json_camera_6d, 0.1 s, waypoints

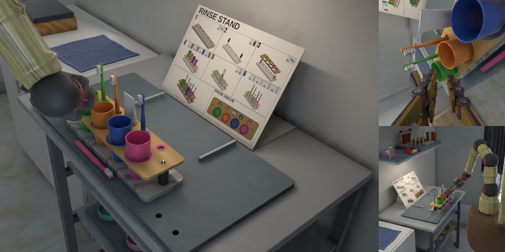R -252 -64 990, -8 -3 100, -21 98 1, 18. Base. Camera 1519, 5 -83 -56
{"arm": {"position": [-0.252, -0.064, 0.990], "rotation": [0.974, 0.208, 0.086, -0.210, 0.978, 0.015], "gripper": 0.018}, "base": [0.000, 0.000, 0.000]}

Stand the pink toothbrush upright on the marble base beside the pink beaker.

{"arm": {"position": [-0.255, -0.057, 0.987], "rotation": [0.975, -0.124, 0.185, 0.143, 0.985, -0.096], "gripper": 0.018}, "base": [0.000, 0.001, 0.000]}
